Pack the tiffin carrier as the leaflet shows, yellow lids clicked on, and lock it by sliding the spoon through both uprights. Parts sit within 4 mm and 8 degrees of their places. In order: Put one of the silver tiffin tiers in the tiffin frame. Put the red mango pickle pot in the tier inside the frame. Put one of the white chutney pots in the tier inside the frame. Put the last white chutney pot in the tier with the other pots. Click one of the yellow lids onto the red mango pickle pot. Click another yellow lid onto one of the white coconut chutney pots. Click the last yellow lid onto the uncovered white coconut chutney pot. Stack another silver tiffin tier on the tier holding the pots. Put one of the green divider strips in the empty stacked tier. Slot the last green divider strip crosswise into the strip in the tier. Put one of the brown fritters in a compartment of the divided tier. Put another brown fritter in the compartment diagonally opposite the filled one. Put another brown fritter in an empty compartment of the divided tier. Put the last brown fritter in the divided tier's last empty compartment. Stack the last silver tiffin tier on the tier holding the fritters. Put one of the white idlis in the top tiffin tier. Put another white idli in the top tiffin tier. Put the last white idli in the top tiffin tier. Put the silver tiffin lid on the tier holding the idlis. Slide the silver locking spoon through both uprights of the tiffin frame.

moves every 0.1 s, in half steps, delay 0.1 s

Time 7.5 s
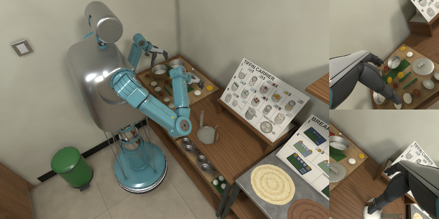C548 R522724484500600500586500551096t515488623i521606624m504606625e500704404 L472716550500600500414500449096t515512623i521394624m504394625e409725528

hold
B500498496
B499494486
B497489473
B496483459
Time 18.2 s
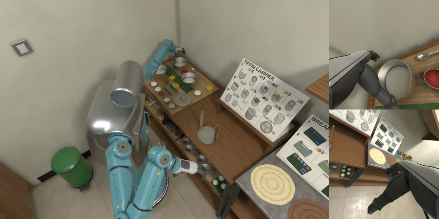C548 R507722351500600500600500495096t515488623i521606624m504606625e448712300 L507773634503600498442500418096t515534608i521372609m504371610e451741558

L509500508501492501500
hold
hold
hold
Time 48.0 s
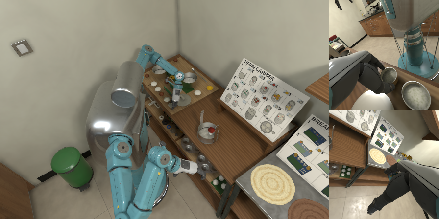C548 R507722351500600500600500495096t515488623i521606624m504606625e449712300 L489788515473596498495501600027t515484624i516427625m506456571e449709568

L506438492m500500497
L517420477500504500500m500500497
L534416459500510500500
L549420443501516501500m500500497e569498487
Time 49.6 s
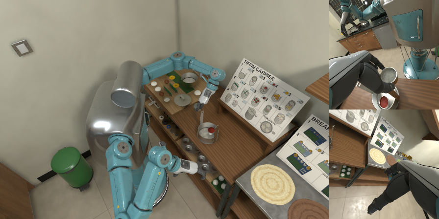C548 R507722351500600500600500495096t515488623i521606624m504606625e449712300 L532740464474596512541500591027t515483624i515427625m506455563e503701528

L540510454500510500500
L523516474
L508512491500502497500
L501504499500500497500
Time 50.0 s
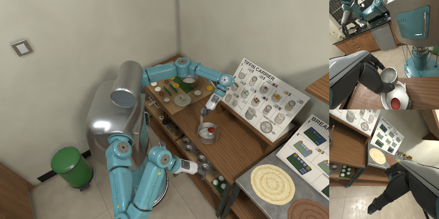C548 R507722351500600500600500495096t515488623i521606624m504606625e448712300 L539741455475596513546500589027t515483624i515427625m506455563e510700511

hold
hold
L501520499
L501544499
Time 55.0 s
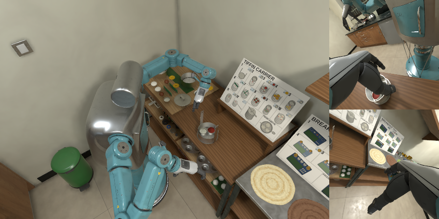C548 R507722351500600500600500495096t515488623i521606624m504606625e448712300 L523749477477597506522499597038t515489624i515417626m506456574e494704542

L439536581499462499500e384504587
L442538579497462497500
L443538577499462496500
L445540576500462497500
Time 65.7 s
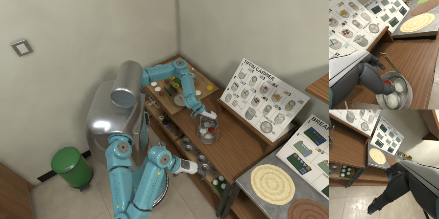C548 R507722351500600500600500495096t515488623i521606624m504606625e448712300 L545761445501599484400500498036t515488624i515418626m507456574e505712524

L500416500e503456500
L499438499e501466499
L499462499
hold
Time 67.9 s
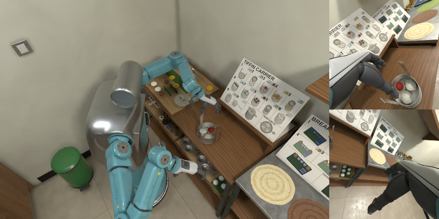C548 R507722351500600500600500495096t515488623i521606624m504606625e448712300 L543742456500599485400501503075t516498626i523408626m506409625e501701533

L478522608504516502500t499496499i500512500m500512500e418508592
L474526606503516500500t499491500i500512500m500512500e407506588
L471528606503516500500t500488500i500512500m500512500
L471532606504518502500t500489500i500512500m500511500
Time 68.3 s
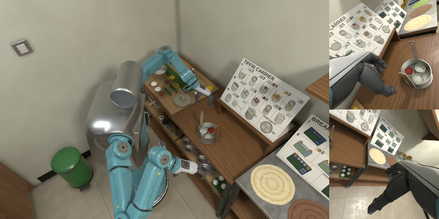C548 R507722351500600500600500495096t515488623i521606624m504606625e448712300 L538746479499599487401501515053t515491625i524420625m506425625e484704552

L470532604506520500500t500490500i500512500m500505500
L467532601504520499500t500490500i500505500m500503500
L464532601504520499500t500497500
L464534601504520499500t500497499i500503499m500503499
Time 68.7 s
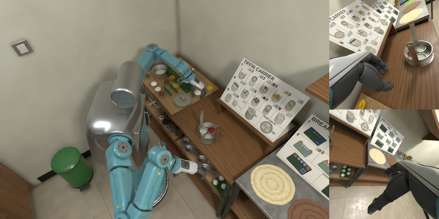C548 R507722351500600500600500495096t515488623i521606624m504606625e449712300 L532753501498600491404501529030t515478625i524432625m506433625e461706565

L463536600504520499500t500498500i500502500m500501500
L460536600504520499500t500499500i499500500
L457534599504520499500t500494499i499502500m500502500
L457536599504520499500t500498500i500501500m500499500
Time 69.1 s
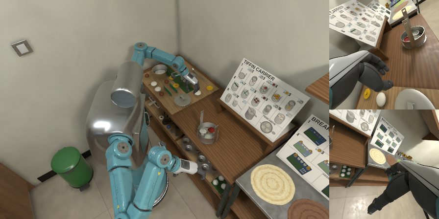C548 R507722351500600500600500495096t515488623i521606624m504606625e449712300 L523761523498600494409501542027t515476624i523433625m506434625e441704569

L456536598504520499500t500498500m500501500e442496498
L455536596504520499500t500494499i500503499m500502499e453502496
L453536595504520499500t500499500i500499500m500499500e456504496
L450536595504518499500
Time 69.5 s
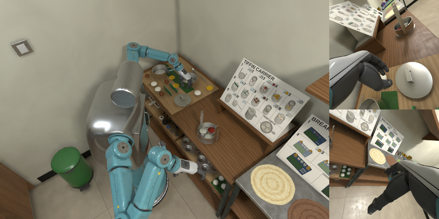C548 R507722351500600500600500495096t515488623i521606624m504606625e449712300 L514768544498600497416501555020t515471624i523436625m506436624e428703569

L449536593504516499500
L447536590504516499500
L448534583503514497500
L458526567501510499500
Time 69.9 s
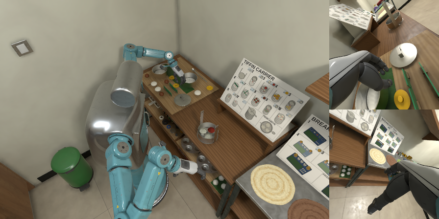C548 R507722351500600500600500495096t515488623i521606624m504606625e448712300 L503776564500600499423501564024t515472624i524434625m506434625e422704568

L470518545503506500500
L486510523503504500500
L494504508
hold
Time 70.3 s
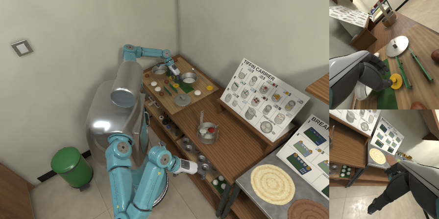C548 R507722351500600500600500495096t515488623i521606624m504606625e448712300 L497779572501600500426501567024t515472624i524434625m506434625e420705567

hold
L503518500
L504536502
L504540502
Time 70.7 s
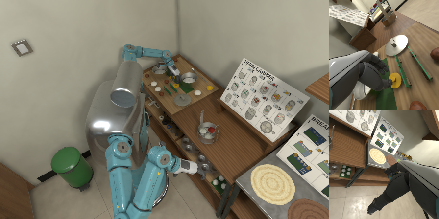C548 R507722351500600500600500495096t515488623i521606624m504606625e448712300 L497782573500600500426500567024t515472624i524434625m506434625e421706568

L501534501501498501500
L500528500
L500524500
L501514501
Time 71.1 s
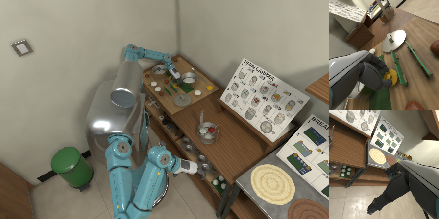C548 R507722351500600500600500495096t515488623i521606624m504606625e448712300 L498789573499600500425499567024t515472624i524434625m506434625e424707568

hold
L499506501m500499501
hold
Lt500498501i500501501m500501501
Lt500496500i500504500m500504500
Lt500495500i500504500
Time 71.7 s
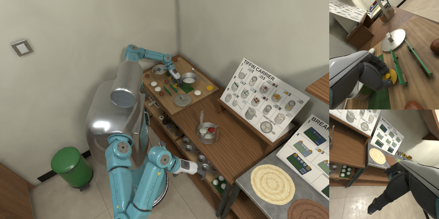C548 R507722351500600500600500495096t515488623i521606624m504606625e448712300 L498789573500600500426500567023t515473624i524434625m506434625e425707568

Lt500494500i500506500m500505500
Lt500494500m500504501
Lt500493499i500507499m500504500
Lt500492499i500509499m500505500
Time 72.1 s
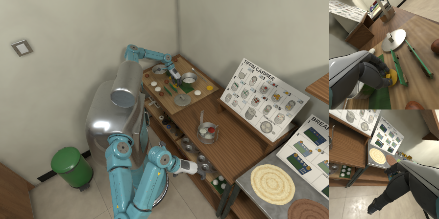C548 R507722351500600500600500495096t515488623i521606624m504606625e448712300 L498789573500600500425500567017t516470625i524436626m506440625e425707568

Lt500497499m500506500
Li499508499m500505500
Li499509499m500505500
Lt500494499i499504499m500501499
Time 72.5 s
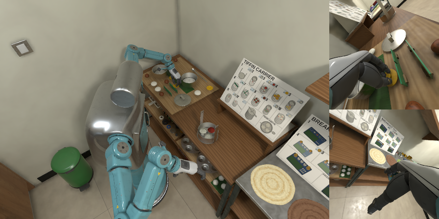C548 R507722351500600500600500495096t515488623i521606624m504606625e448712300 L498789573500600500425500567010t515469625i525442626m506446626e425707568

Lt500489497i498504498m500502498
L496506501t501486496i498504497m500502498
L499498501
L499484499t501488497i499507498m499504498
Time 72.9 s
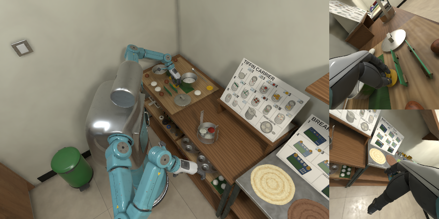C548 R507722351500600500600500495096t515488623i521606624m504606625e448712300 L498789573500600500425500567007t515467625i524443626m507447625e425707568

L506458486500502500500t501491498
L513436472500504500500t501493498i499506498m500503498
L523430450500506500500i498506498m500502499e487494498
L531432432500508500500t501492498
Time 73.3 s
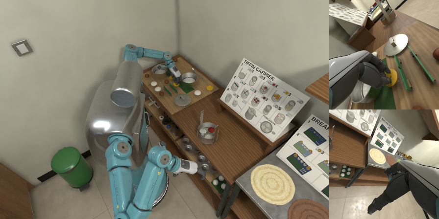C548 R507722351500600500600500495096t515488623i521606624m504606625e448712300 L499781570500600500426500568006t515466625i525443626m506447625e422705568

L537436421500510500500
L538442416499512501500
L539448412499514501500
L541452410499516499500
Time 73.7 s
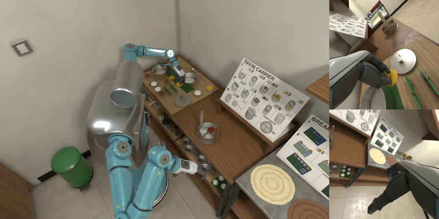C548 R507722351500600500600500495096t515488623i521606624m504606625e448712300 L506768554499600501431499573006t515466625i524443626m506447625e423704568

L542458409499516499500
L542462409500514500500
L542464409500514500500
L542466406499516499500
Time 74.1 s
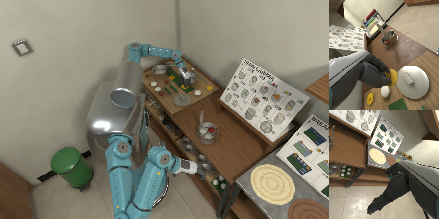C548 R507722351500600500600500495096t515488623i521606624m504606625e448712300 L515758535500600501440499580006t515466625i524443626m506447625e434704569

L544468405497518500500
L544472405499516501500
L544474405500516500500
L544476405499516499500e594494473
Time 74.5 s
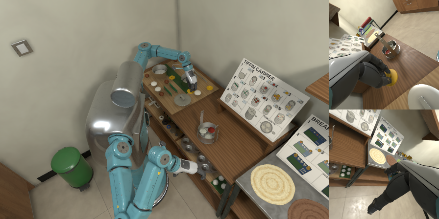C548 R507722351500600500600500495096t515488623i521606624m504606625e448712300 L524751514499600500450499587006t515466625i524443626m506447625e451704568

L545478404499516499500
L545480404499516499500
L544484402500514500500
L544486402500514500500
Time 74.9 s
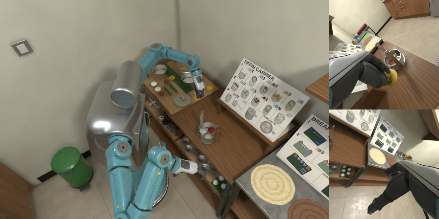C548 R507722351500600500600500495096t515488623i521606624m504606625e449712300 L534747494499600500461500592006t515466625i524443626m506447625e471703561

L544486402499514499500e582490438
L545490404499512499500t501491498i499507498e578488431
L544494405499510499500t501490497i498508497e571492429
L541496410499510499500t502489497m500503499
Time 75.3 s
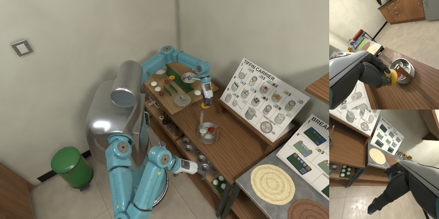C548 R507722351500600500600500495096t515488623i521606624m504606625e448712300 L544744473499600500470500595006t515466625i524443626m506447625e490701547

L534498430500508497500
L521500452
L510500475499502499500
hold
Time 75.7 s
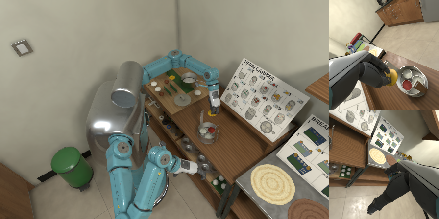C548 R507722351500600500600500495096t515488623i521606624m504606625e449712300 L551743457500600500476500597006t515466625i524443626m506447625e500701534

hold
hold
hold
hold
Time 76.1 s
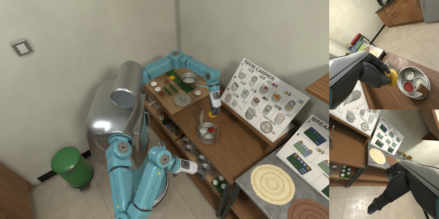C548 R507722351500600500600500495096t515488623i521606624m504606625e449712300 L551743456500600500476500597006t515466625i524443626m506447625e501701533

L503526500
L504552499501498501500
L506572500
L503582500e500532497
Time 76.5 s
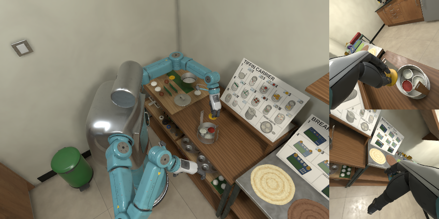C548 R507722351500600500600500495096t515488623i521606624m504606625e449712300 L552750456499600500475500597006t515466625i524443626m506447625e501704533

L500586500e499532499
L500584500
L500584500
L501582501
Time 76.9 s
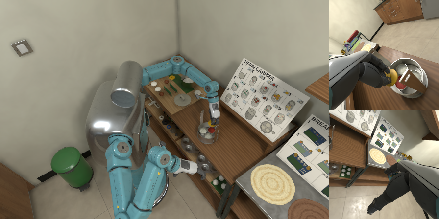C548 R507722351500600500600500495096t515488623i521606624m504606625e448712300 L552769456499600500475499597006t515466625i524443626m506447625e501711532

L499570501
L500554500
L500538500
L500526500
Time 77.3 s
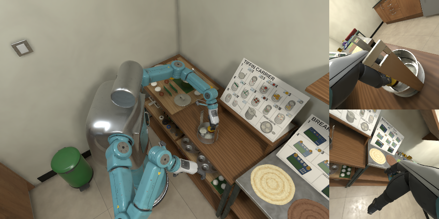C548 R507722351500600500600500495096t515488623i521606624m504606625e449712300 L552782456499600500475500597006t515466625i524443626m506447625e501719531

L500512500
hold
hold
L500508500
L499514501e501500499
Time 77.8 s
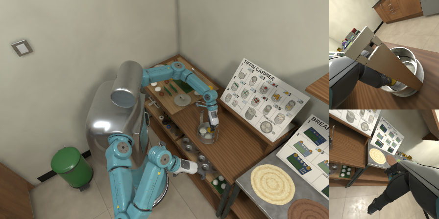C548 R507722351500600500600500495096t515488623i521606624m504606625e449712300 L552784456500600500475500597006t515466625i524443626m506447625e500721530

L500520503i499507498m500501500e500502497
L500526503
L498530504t501489497m500503498
L497530503
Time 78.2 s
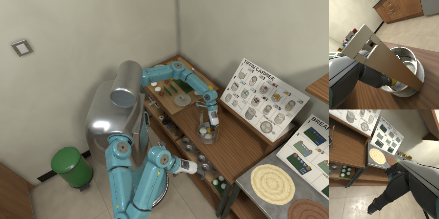C548 R506722351500600500600500495096t515488623i521606624m504606625e448712300 L552785456500600500475501597006t515466625i525444626m506447625e501721530

hold
hold
L497522503
L497514503
L497508503
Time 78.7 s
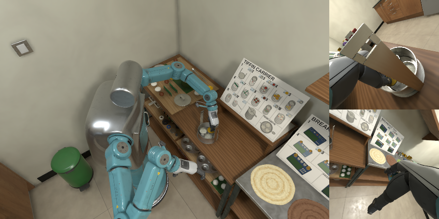C548 R506722351500600500600500495096t515488623i521606624m504606625e448712300 L552785456500600500475500597006t515467625i525444626m506448624e501721530

L497502503
L499502501
hold
hold
Lt501492498i498505498
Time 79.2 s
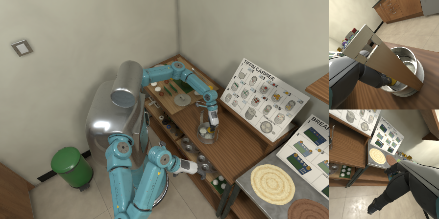C548 R507722351500600500600500495096t515488623i521606624m504606625e448712300 L552785456500600500475500597006t515466625i525443626m506448624e501721530

Lt500497500i499502500m500501500
L499500501t500501500i500499500m500499500
Lt500501500i500499500m500498500
L500502500t500502500i500498500m500498500
Lt500502500i500498500m500497500
Lt500505499i500492499m500492500
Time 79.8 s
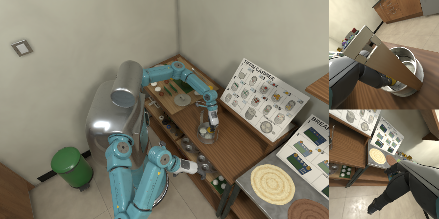C548 R507722351500600500600500495096t515488623i521606624m504606625e448712300 L552785456500600500475500597010t515469625i525442626m506446624e500721530

Lt500506499i501487499m500487500
Lt500503500i500489499m500490501
Lt500501500i499497500m500495501
L500498500i499502500
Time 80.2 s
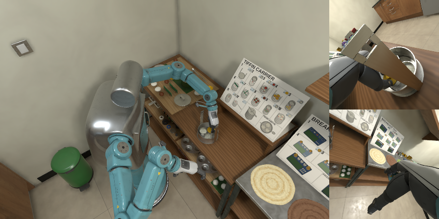C548 R507722351500600500600500495096t515488623i521606624m504606625e448712300 L552785456500600500475500597027t515474625i525430625m506434625e501721530

L500494500i499503500
L500488500
L500476500
L500460500
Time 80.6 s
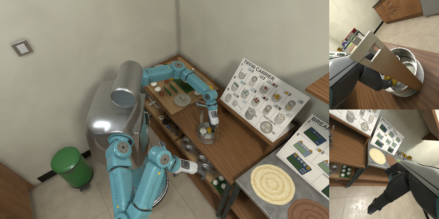C548 R507722351500600500600500495096t515488623i521606624m504606625e448712300 L552783456499600500475500597025t515473624i524433625m506433625e501720530

L501434501
L500414506e499454514
L503406527500494500500e491448526
L504410550500488500500
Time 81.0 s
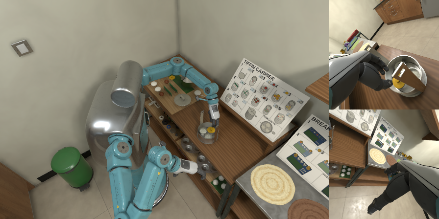C548 R507722351500600500600500495096t515488623i521606624m504606625e448712300 L552768457500600500475500597025t515473624i524433625m506433625e500714532

L507422571500482500500
L509436586500478500500
L510452598500476500500
L509464604501474501500e453480550
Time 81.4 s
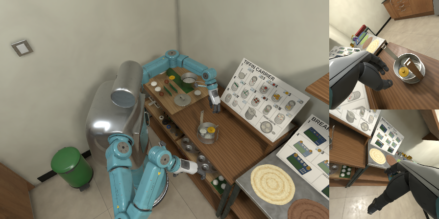C548 R507722351500600500600500495096t515488623i521606624m504606625e448712300 L554752473500600500461500592025t515473624i524433625m506433625e494706542

L511474605500472500500e450484547
L511484605500470500500e454492541
L511494608500468500500e451498538
L512504610501468501500e454502533
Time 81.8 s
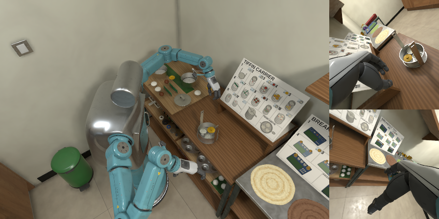C548 R507722351500600500600500495096t515488623i521606624m504606625e448712300 L556747496500600500443500582025t515473624i524433625m506433625e484703552

L511512608500468500500e460504527
L511522608500468500500e465506523
L511528605500468500500
L509536604500468500500
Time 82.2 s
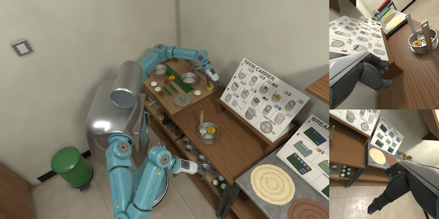C548 R507722351500600500600500495096t515488623i521606624m504606625e448712300 L558750519500600499425500566025t515473624i524433625m506433625e475704559

L510544601501470499500
L511550597503472500500
L510556593501472501500
L509562588500474500500
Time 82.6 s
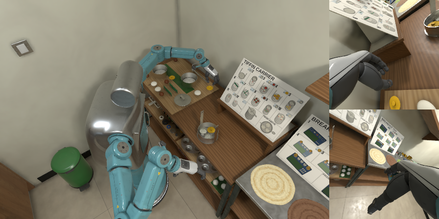C548 R507722351500600500600500495096t515488623i521606624m504606625e448712300 L560760541500600500412500548025t515473624i524433625m506433625e470707561

L508568581501476499500
L507570568501478499500
L504562547501484499500
L503548527501490499500e509510495
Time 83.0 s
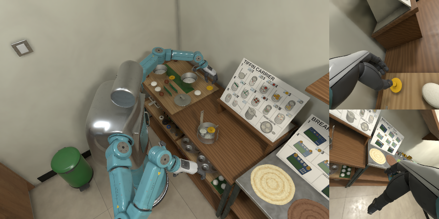C548 R507722351500600500600500495096t515488623i521606624m504606625e448712300 L562775557500600500405500532025t515473624i524433625m506433625e470711561

L501526513
hold
hold
hold
L504518502t500499500i500501500
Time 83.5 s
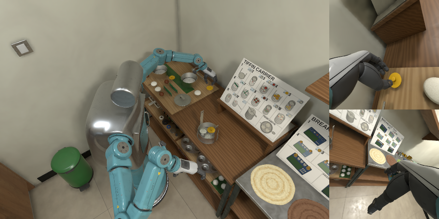C548 R507722351500600500600500495096t515488623i521606624m504606625e448712300 L562779559500600500404500530025t515473624i524433625m506433625e471712560

L508536503499500501500
L507542502
L506534500
L500528500
